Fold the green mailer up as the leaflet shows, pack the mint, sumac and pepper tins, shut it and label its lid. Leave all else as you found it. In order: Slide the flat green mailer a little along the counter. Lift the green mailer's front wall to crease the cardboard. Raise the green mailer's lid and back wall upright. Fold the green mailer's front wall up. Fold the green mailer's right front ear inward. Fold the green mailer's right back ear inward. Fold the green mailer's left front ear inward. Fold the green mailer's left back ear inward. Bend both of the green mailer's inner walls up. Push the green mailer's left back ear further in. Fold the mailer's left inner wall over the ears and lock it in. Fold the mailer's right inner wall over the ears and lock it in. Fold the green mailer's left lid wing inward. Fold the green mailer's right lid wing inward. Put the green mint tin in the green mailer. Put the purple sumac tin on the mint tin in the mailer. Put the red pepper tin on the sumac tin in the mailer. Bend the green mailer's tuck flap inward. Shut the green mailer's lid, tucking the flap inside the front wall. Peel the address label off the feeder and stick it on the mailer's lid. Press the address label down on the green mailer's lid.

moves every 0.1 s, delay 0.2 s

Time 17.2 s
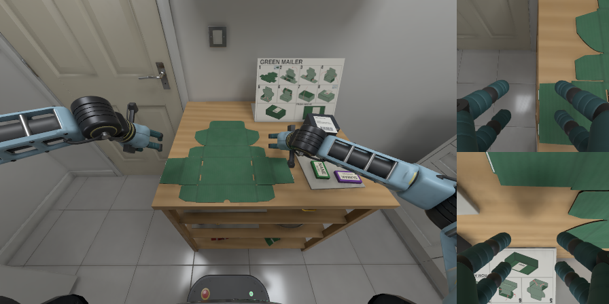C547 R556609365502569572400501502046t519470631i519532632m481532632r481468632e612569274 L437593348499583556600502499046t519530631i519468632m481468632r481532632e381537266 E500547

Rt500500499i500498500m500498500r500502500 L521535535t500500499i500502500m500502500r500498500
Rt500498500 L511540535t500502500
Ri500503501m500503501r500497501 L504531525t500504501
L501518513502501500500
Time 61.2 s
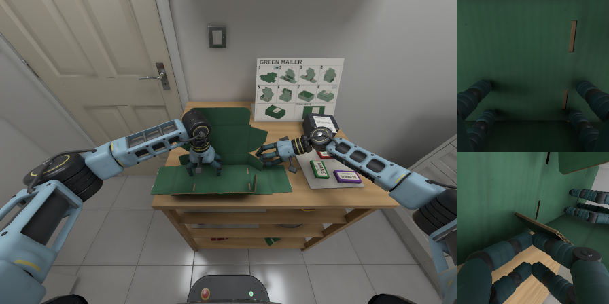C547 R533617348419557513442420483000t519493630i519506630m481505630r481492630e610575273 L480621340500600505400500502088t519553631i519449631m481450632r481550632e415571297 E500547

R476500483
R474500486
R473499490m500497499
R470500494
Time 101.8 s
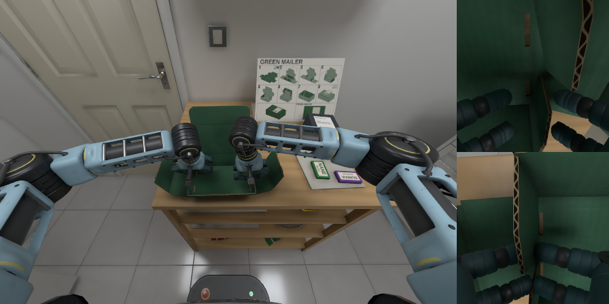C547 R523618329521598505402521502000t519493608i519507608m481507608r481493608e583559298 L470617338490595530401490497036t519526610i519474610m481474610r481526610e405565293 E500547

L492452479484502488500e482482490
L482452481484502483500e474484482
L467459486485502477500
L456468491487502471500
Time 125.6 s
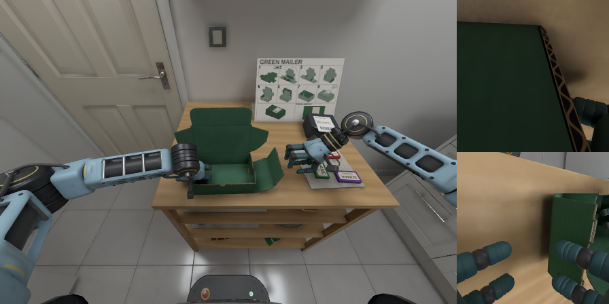C547 R556609332437578498423437497037t519474611i519527611m481526610r481474611e620564263 L470624336491591540400493493004t519509608i519488606m481488608r481508607e402570290 E500547

hold
hold
R497510498500500501500e500500500
R495520498500501502500
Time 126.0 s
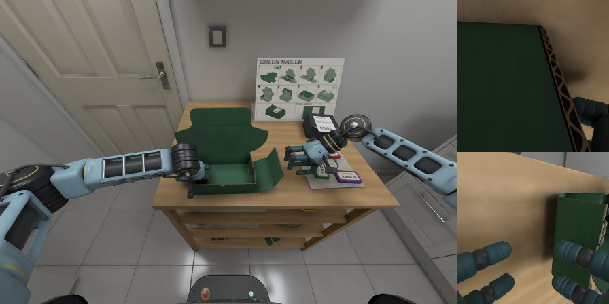C547 R556610332437578498423437498037t519474611i519527611m481526610r481474611e620565263 L470624336491591540400493493004t519509608i519488606m481488608r481508607e402570290 E500547

R494528497500502503500
R493528497500502503500
R486518497
R478505497500501501500
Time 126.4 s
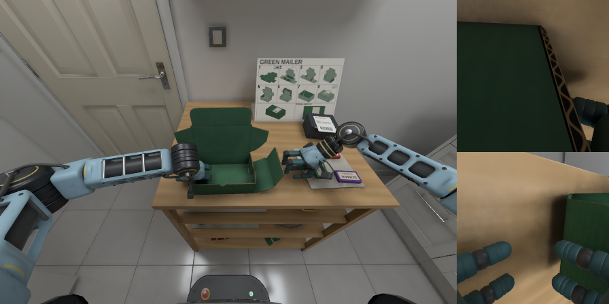C547 R554617332435576499424435498037t519474611i519527611m481526610r481474611e620566263 L470624336491591540400493493004t519509608i519488606m481488608r481508607e402570290 E500547

R471495498
R469489498500500501500
R470486499500500504500
R472483499500500506500
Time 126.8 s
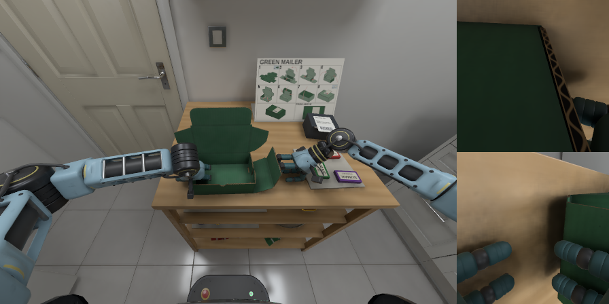C547 R547619331434575499425434499037t519474611i519527611m481526610r481474611e619568264 L470624336491591540400493493004t519509608i519488606m481488608r481508607e402570290 E500547

R472482499500500506500
R471483498
R469485498
R468488498
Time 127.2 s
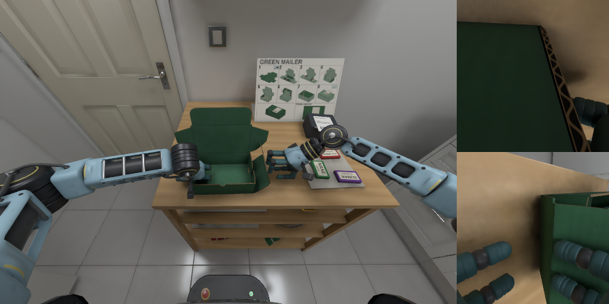C547 R538613331430571499429430499036t519474611i519526611m481526610r481474611e617568267 L470624336491591540400493493004t519509608i519488606m481488608r481508607e402570290 E500547

R467492499
R468495499
R473496499
R479495499m500501501
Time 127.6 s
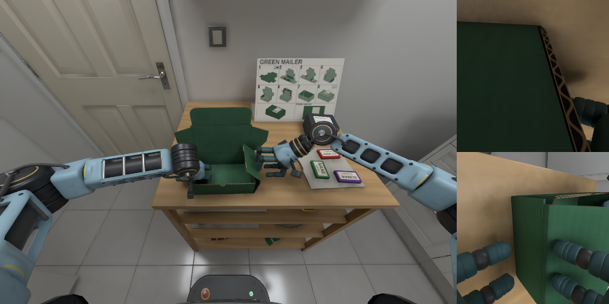C547 R528610331429571499429429499036t519474611i519526611m481526610r481474611e615569271 L470624336491591540400493493004t519509608i519488606m481488608r481508607e402570290 E500547

R483495499
R485496499500500499500
R489500499500500493500
R493504499500500486500
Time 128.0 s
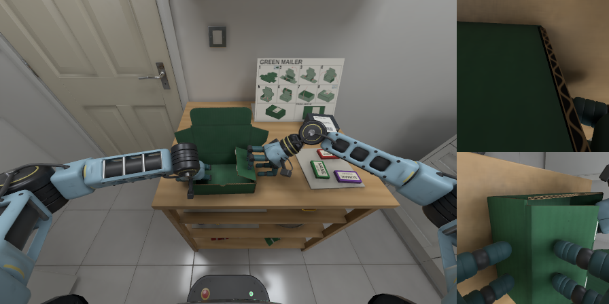C547 R521608331429571499429429499036t519474611i519526611m481526611r481474611e612570275 L470624336491591540400493493004t519509608i519488606m481488608r481508607e402570290 E500547

R496506499501500480500
R497508500501501478500
R498509501503501477500
R498509501504501477500
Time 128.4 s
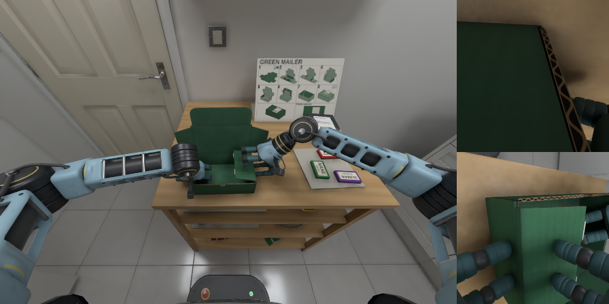C547 R519610331441581499419441499036t519474611i519526611m481527611r481474611e608568279 L470624336491591540400493493004t519509608i519488606m481488608r481508607e402570290 E500547

R498509502506501478500e480485520
R499509503507501478500e479487519
R499509503507501478500e477487519
R499508503507501479500m500499499
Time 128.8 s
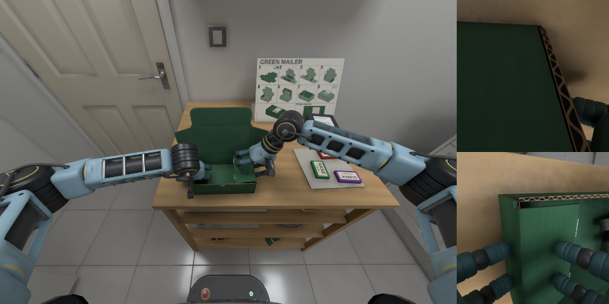C547 R519613331463593503407463498036t519474611i519526611m481527611r481474611e603564286 L470624336491591540400493493004t519509608i519488606m481488608r481508607e402570290 E500547

R499506502505501485500
R500503501
hold
R500501500501500499500
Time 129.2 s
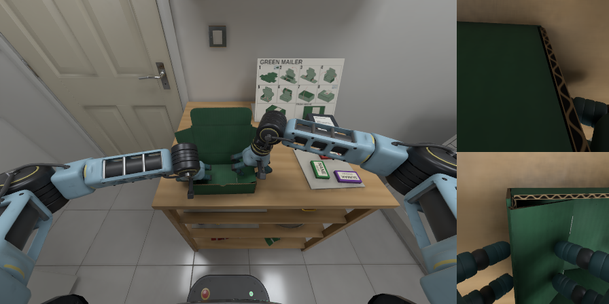C547 R519615333483598509402483497036t519474611i519526611m481526611r481474611e597560291 L470624336491591540400493493004t519509608i519488606m481487608r481508607e402570290 E500547

hold
hold
R500500500
R501502501502500499500m500496499
R503504503506501498500
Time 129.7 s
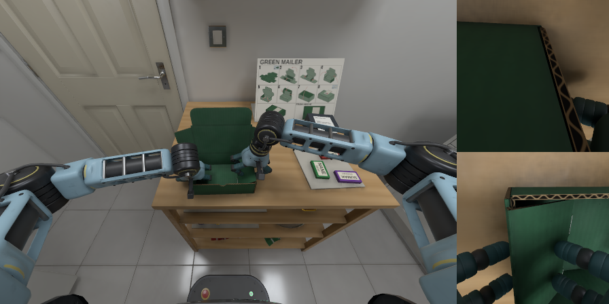C547 R519615333484598510401484497036t519474611i519526611m481526610r481474611e596560292 L470624336491591540400493493004t519509608i519488606m481488608r481508607e402570290 E500547

R505507505510501497500
R506508506512501497500m500494499
R506509506513501495500
R506510505514502494500m500495500
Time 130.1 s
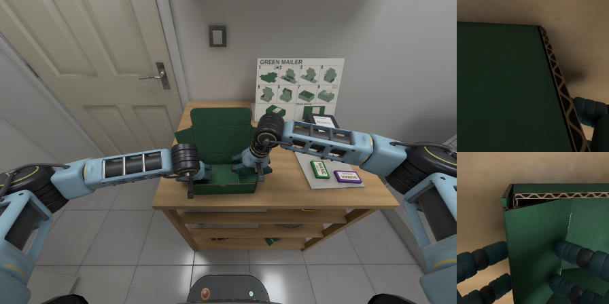C547 R520616334486598515401486497036t519474611i519526611m481523610r481474611e596560291 L470624336491591540400493493004t519509608i519488606m481487608r481508607e402570290 E500547

R505510505516502492500t500501500i500499500m500499500r500501500
R504511505517503492500t500504499i500495498m500496498r500505498
R503509505514503493500
R502506503509502495500t500502499i500495498m500496498r500504498
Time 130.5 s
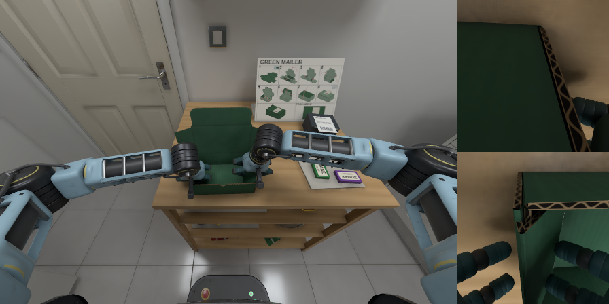C547 R522619336493595530400493497036t519474611i519526611m481519609r481474611e597561291 L470624336491591540400493493004t519509608i519488606m481487608r481508607e402570290 E500547

Rt500501499i500496499r500503499
Rt500501499m500497499
Ri500496500m500497499r500503499
Rt500502499i500496499m500496498
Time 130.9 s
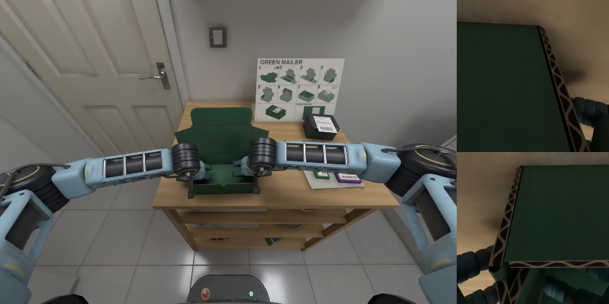C547 R523621337500591542400500499029t519477609i519523608m481516607r481479609e595561292 L470624336491591540400493493004t519509608i519488606m481487608r481508607e403570290 E500547

R503503501i500496499r500503498
Rt500502499i500495499m500496498
R503503501i500495499m500496498r500503499
R503504501t500502499i500495498m500495498r500502499
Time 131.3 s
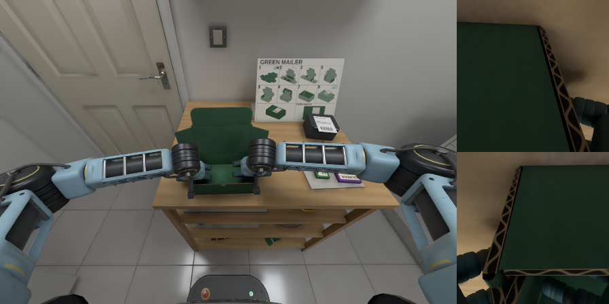C547 R523621337500591542400501499026t519479608i519521608m481515606r481481608e595562292 L470624336491591540400493493004t519509608i519488606m481487608r481508607e403570290 E500547

Ri500495498m500495498r500502499 Lm500508495r500491491
Ri500495498m500495498r500502499
Rt500501499i500495498m500495497r500503498
R503502500t500501499i500495498m500495497
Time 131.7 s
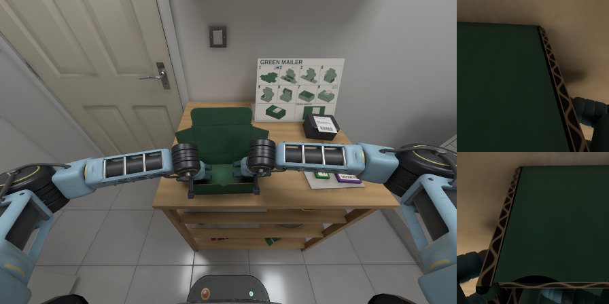C547 R523622337500591542400501499021t519481607i519519607m481514605r481484607e595562292 L470624336491591540400493493004t519509608i519488606m481487608r481508607e403570290 E500547

Rt500502499i500495498m500494497r500503498
Ri500494498m500494497r500504499
R503501500500500501500i500494497m500494496r500504498
Rt500502499i500494497m500493496r500505498
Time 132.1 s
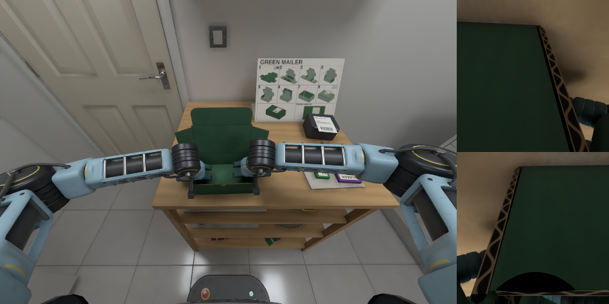C547 R523622337500591542400501499019t519482607i519517606m481513605r481484606e595562292 L470624336491591540400493493004t519509608i519488606m481487608r481508607e403570290 E500547

R502502500500499503500t500501499i500496498m500495497r500503498
R501503500499497506500t500498500i500499500m500498499r500500501
R500504500499496508500t500497501i500501501m500499500r500498501
R499505500499496509500t500496502i500502502m500501501r500497502
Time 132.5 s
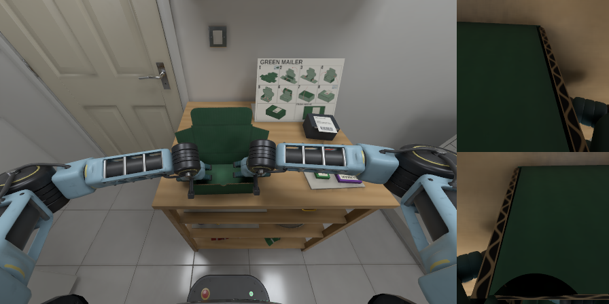C547 R523622337500591542400500499017t519483607i519516606m481512605r481485606e596562292 L470624336491591540400493493004t519509608i519488606m481487608r481508607e403570290 E500547

R499505500499497507500i500503502r500497502
R500506500500498505500t500498501m500502502r500497502
R501507500t500503499i500498499m500495501r500502499
R501507500m500495501
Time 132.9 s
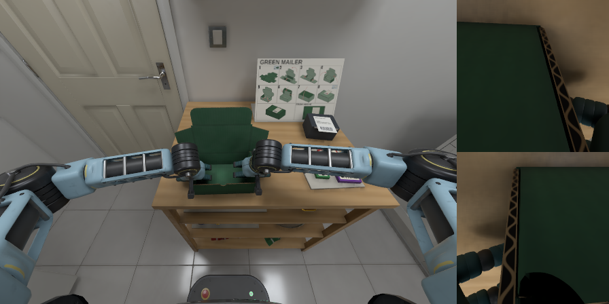C547 R522623337491590542400492495023t519479608i519518608m481513605r481482607e598563290 L470624336491591540400493493004t519509608i519488606m481487608r481508607e403570290 E500547

R501509500
R502509500m500497500r500502499
R502510500m500498500
R502511500501500500500i500501500r500501499
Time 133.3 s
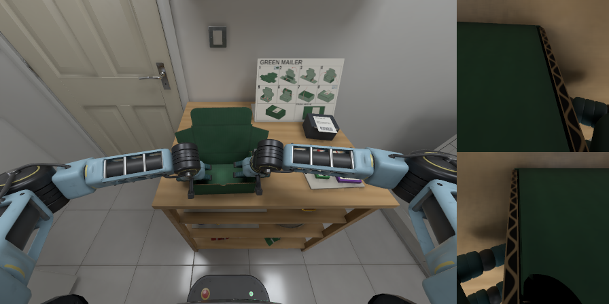C547 R521623337489590541401490495020t519481608i519517607m481511607r481482608e599563289 L470624336491591540400493493004t519509608i519488606m481487608r481508607e403570291 E500547

R502512500
R501513501
R501514501502500500500r500501500
R502514501502501499500
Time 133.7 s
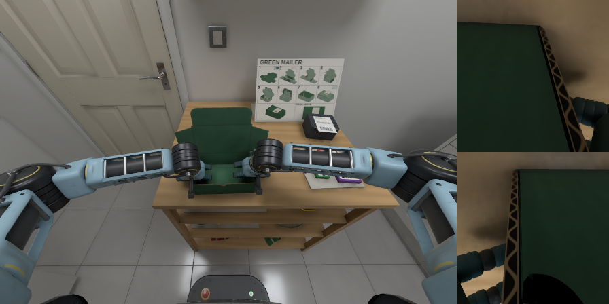C547 R522623338489591540401491495019t519481608i519517607m481511606r481482607e599564290 L470624336491591540400493493004t519509608i519488606m481487608r481508607e403571291 E500547

R502514501502502498500 L500504500
R502514501503502497500
Rt500501500i500498500m500498500r500502500
hold
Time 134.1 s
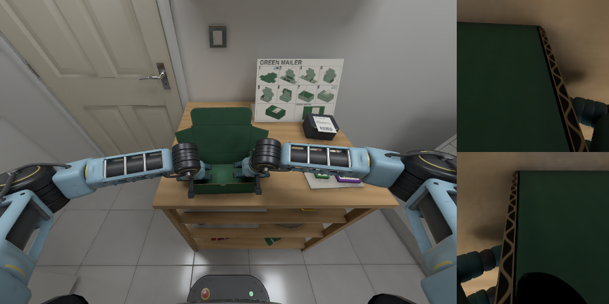C547 R522624338492592539400493496020t519482608i519518607m481510606r481482607e598564291 L470624336491591540400493493004t519509608i519488606m481487608r481508607e403571291 E500547

Rt500501500
Rt500502500r500502500
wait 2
R501510501503501500500t500501500
R502508501503501499500m500499500r500501500
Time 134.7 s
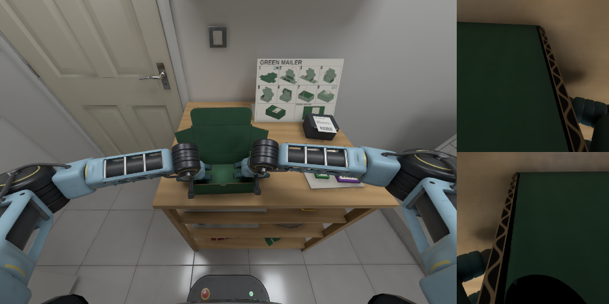C547 R522624338494592539400495497017t519483608i519516607m481509607r481482608e597564291 L470624336491591540400493493004t519509608i519488606m481487608r481508607e403571291 E500547

R503506501t500499500i500501500m500501500r500499500
R503504501503501499500t500498500r500498500
R504502501503501499500m500501500e501496500
R504501501503501498500t500500499r500500499e502496500
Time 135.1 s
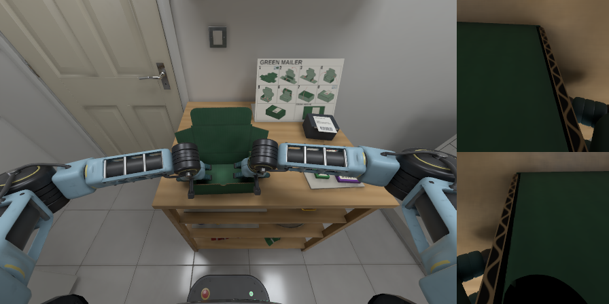C547 R522624337496592540400496497018t519482608i519516607m481510607r481482608e596564291 L470624336491591540400493493004t519509608i519488606m481487608r481508607e403570291 E500547

R504499501t500501500r500501500
R504498501502501499500m500499499
R504497500502501499500
R504496500
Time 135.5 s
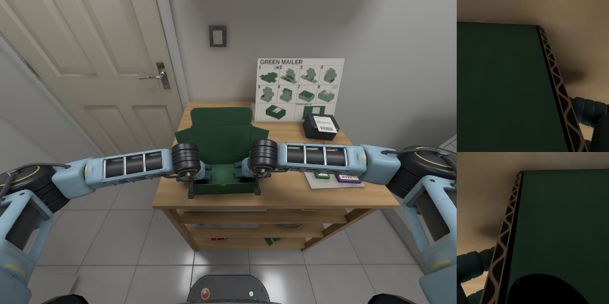C547 R523623337498591541400499499019t519482608i519517607m481512608r481482607e596562291 L470624336491591540400493493004t519508608i519488606m481487608r481508607e403570290 E500547

R503496500501500499500m500498498
hold
Rm500497498
hold
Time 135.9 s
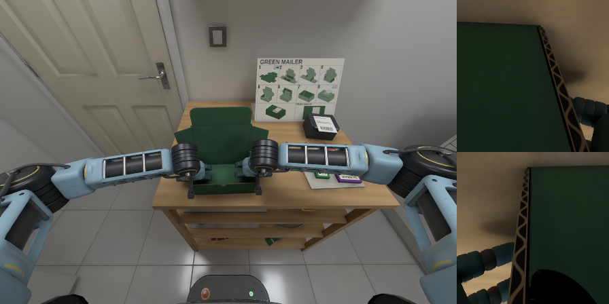C547 R524622337500591542400500499018t519482608i519517607m481513608r481482608e596562291 L470624336491591540400493493004t519508608i519488606m481487608r481508607e403570290 E500547

Rm500496497
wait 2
Rt500504501i500497502m500500501r500504502
Rm500501501
Rt500504501i500497502r500504501
Rt500505500i500496501r500505500
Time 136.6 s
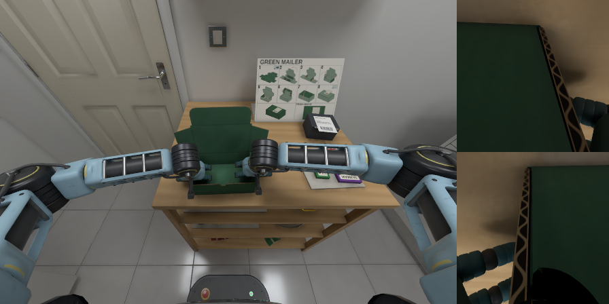C547 R524622337500591542400500499015t519484609i519515608m481513609r481484609e596561291 L470624336491591540400493493004t519508608i519488606m481487608r481508607e402570290 E500547

Rt500505500i500501500r500505500
Rt500505500i500501500r500505500
Rt500505500r500505500
Rt500499500r500505500
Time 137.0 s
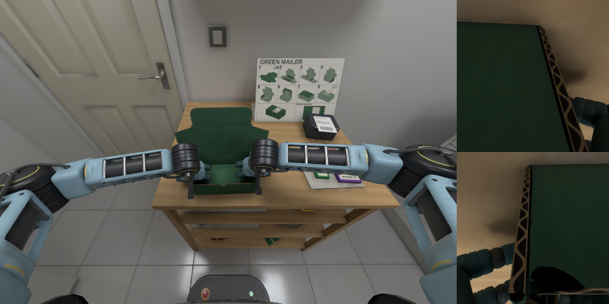C547 R524622337500591542400500499008t519490609i519514609m481514609r481489609e596561291 L470624336491591540400493493004t519508608i519488606m481487608r481508607e402570290 E500547

Rt500502498i500495497m500496497r500503497
Rt500506494i500489492m500489492r500508492
Rt500510491i500484488m500484487r500513487
Rt500510492m500484487r500514487
Rt500509493m500485489
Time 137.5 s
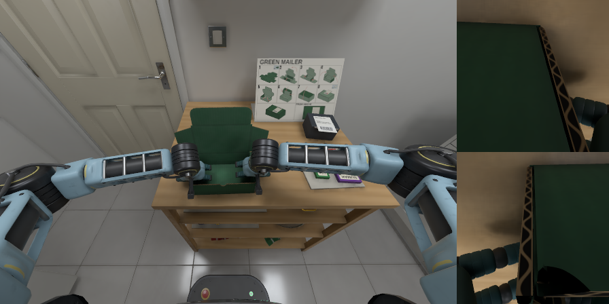C547 R524622337500591542400500499005t519492608i519513608m481513608r481492608e596561291 L470624336491591540400493493004t519508608i519488606m481487608r481508607e402570290 E500547

hold
hold
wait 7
R500502499500501498500t500506496i500490493m500489492r500510491
R500505499500502497500t500505498i500493496m500491495r500508494
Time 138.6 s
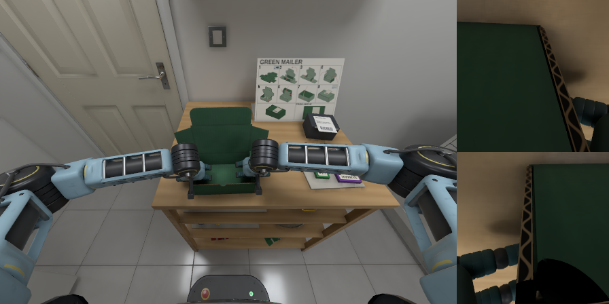C547 R524622337500591542400500499003t519492607i519511607m481512608r481493608e596561291 L470624335491591540400493493004t519509608i519488606m481487608r481508607e402570290 E500547

R499506499t500504498i500494497m500493496r500506495
R499506499500501498500t500503498i500496498m500495497r500505496
R499508500t500503499i500497499m500496498r500505497
R500509500t500502499i500498499r500504497
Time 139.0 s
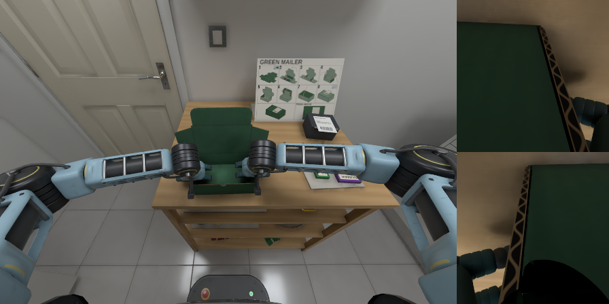C547 R524623337502591542400502500004t519492608i519512607m481512608r481492608e595562292 L470624336491591540400493493004t519509608i519488606m481487608r481508607e402570290 E500547

R500510499i500498500m500497499r500504498
R500512499i500497499r500503498
R500513499i500498499r500503499
R500513499500501499500
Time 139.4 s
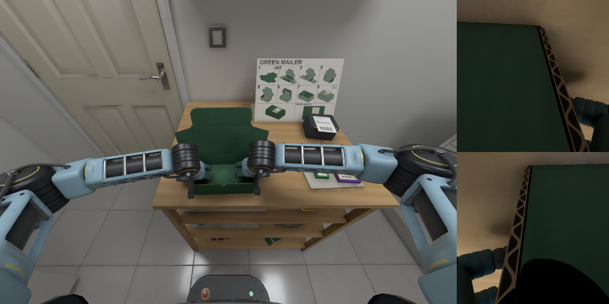C547 R524623338503591542400503500004t519491607i519512607m481512607r481492607e595562292 L470624336491591540400493493004t519509608i519488606m481487608r481508607e402570291 E500547

R500513499500501498500i500498500m500498500e495510501 Lt500496497m500509494
R500513500500502496500t500502500e493512502
R500513500500502496500e492513502
R500513500501502495500e492512502
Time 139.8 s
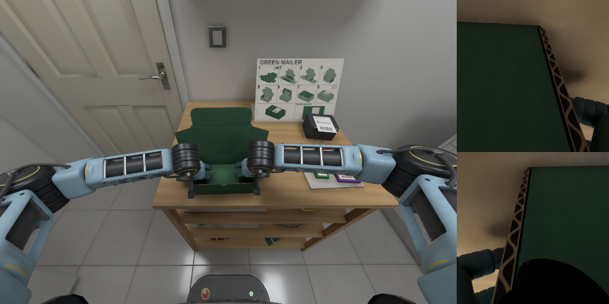C547 R524624338504591542400504501004t519491607i519512607m481512607r481491607e594562293 L470624336491591540400493493004t519509608i519488606m481487608r481508607e402570291 E500547

hold
hold
Rr500503500
hold
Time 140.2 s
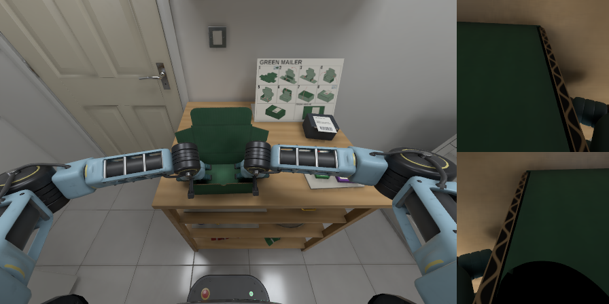C547 R524625338508591541400507502005t519491608i519512607m481512607r481491607e593565293 L470624336491591540400493493004t519509608i519488606m481487608r481508607e402571291 E500547

hold
R500507500t500502500i500499500m500498500r500502500
R500504500502501500500t500501500m500499500
R500501501502500500500i500500501r500501500
R500499501m500499500
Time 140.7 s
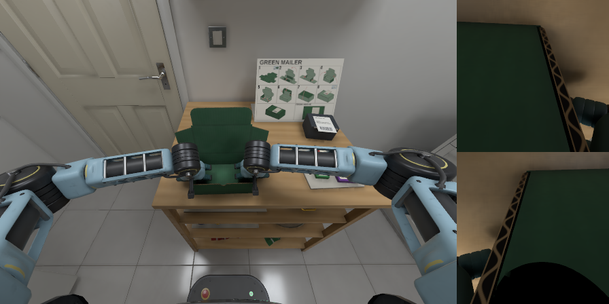C547 R524624338508591540400508502005t519491609i519513608m481513608r481491608e592565293 L470624336491591540400493493004t519509608i519488606m481487608r481508607e402571291 E500547

Rm500499500
R499500501502500500500
Rm500499500
Rt500501499r500501499
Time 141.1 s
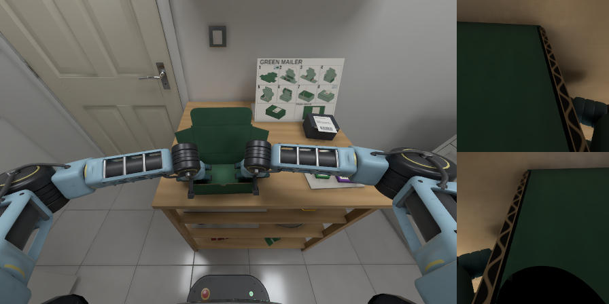C547 R524624337508591540400507502006t519491609i519513609m481513609r481490609e593565293 L470624336491591540400493493004t519509608i519488606m481487608r481508607e402570290 E500547

R500500500
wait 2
Rt500501500r500501500 Lt500497498i500504498m500507496r500493494
Rt500501500i500500499m500499500r500501500 Lt500499499i500501499m500502498r500498498
Rt500499500i500501500m500501500r500499500 Lt500501500i500499500m500499500r500501500
Rt500496500i500503500m500503500r500497500 Lt500503500i500497500m500497500r500503500
Rt500494500i500505500m500506500r500494500 Lt500505500i500495500m500495500r500505500
Rt500485500i500512502m500513502r500485500 Lt500517502i500485505m500485504r500518502
Ri500510501m500510501r500487500 Lt500517504i500485507m500485506r500518504
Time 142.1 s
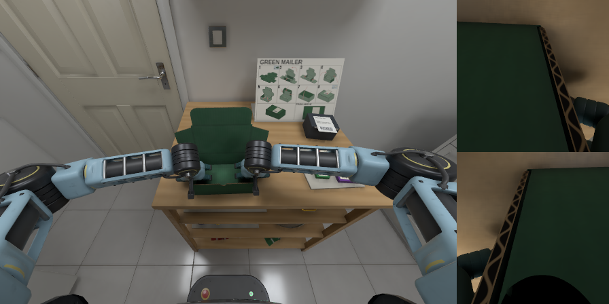C547 R524624337507591541400507502009t519489610i519515609m481515609r481489609e593565293 L470624336491591541400493493008t519510608i519487606m481486608r481510608e402570290 E500547

R499501500501500500500t500492500i500506500m500506500 Lt500512504i500490505m500491504r500513504
Lt500504502i500491505m500497501
L500505500i500490505
Li500488506
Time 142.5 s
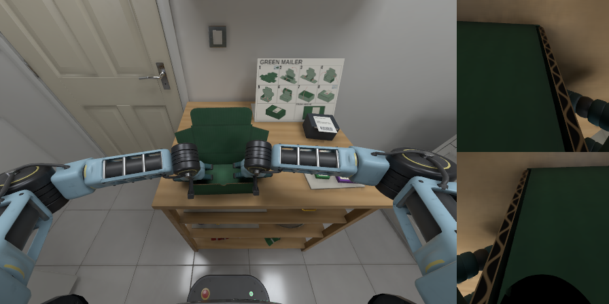C547 R524624337507591541400507502033t519475610i519525610m481525610r481476610e593565293 L470624336491591541400493493032t519527612i519479608m481472613r481526611e402570290 E500547

Li500486506
L500504500i500485507
R500496499501500502500 L501499501502502499500i500484507
R499490499501499504500 L503492503502503497500i500483508
R499485499500498505500 L504487504502505495500i500484507
R499482499499497505500 L505481503501505495500i500487505
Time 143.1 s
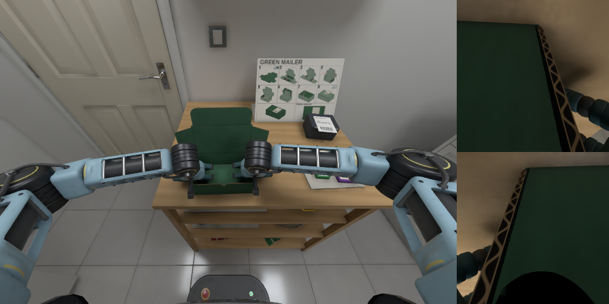C547 R524623337507591542400506502034t519475610i519525610m481525610r481475610e593565292 L470623336492591541400494493036t519528612i519476609m481472612r481527612e402570290 E500547

R499475495495498504500 L503473498500504496500i500497500
R499469490490499502500 L502467493499502498500i500504497
R500464487487500500500 L501463490498501499500i500505496
R499464486485499499500 L500462489497500500500i500504497
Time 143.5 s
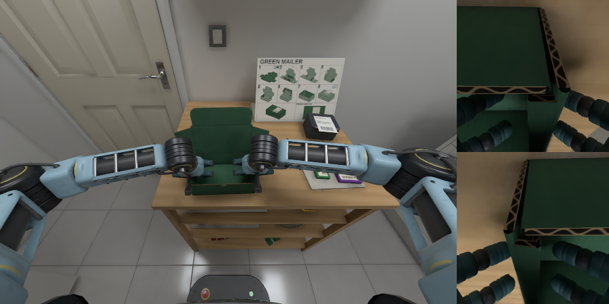C547 R524618336501591541400501500034t519475610i519525610m481525610r481475610e596563290 L472618336499591542400499498046t519528612i519466617m481472612r481527612e400568288 E500547

R492471488483496499500 L500461489497500500500
R484481490482492498500 L499462489498501500500
R476489491482488498500 L493470493504509500500i500501499e486487491
R472494492483486497500 L485479499511519499500e473489476
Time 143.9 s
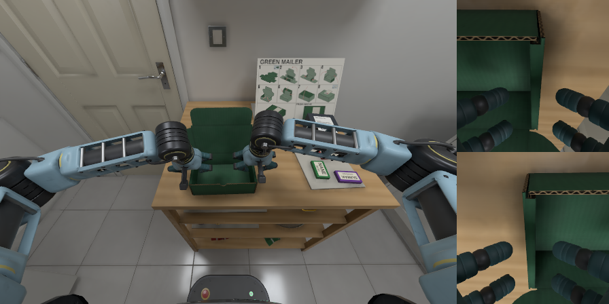C547 R523607333500597526400500498034t519475610i519525610m481525610r481475610e595559292 L472606333500592540400500499041t519528612i519471613m481472612r481527612e399564289 E500547

R469499493485487498500 L480486503517526498500
R467503494488490498500 L477489504520529496500
R466509495492493499500 L476490505520530494500
R466514496 L476490505520531493500
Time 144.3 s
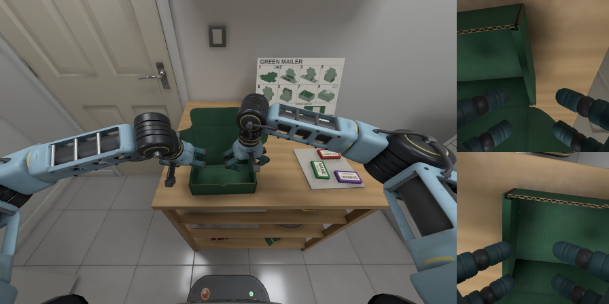C547 R515604330500600507401501484034t519475610i519525610m481525610r481475610e585557297 L468598332508588547401501516040t519528612i519472612m481472612r481528612e392560283 E500547

R471521498 L476490506519531491500
R476527499 L476490506519531489500
R483533500 L476489507518530487500
R489536500 L476489508517530486500
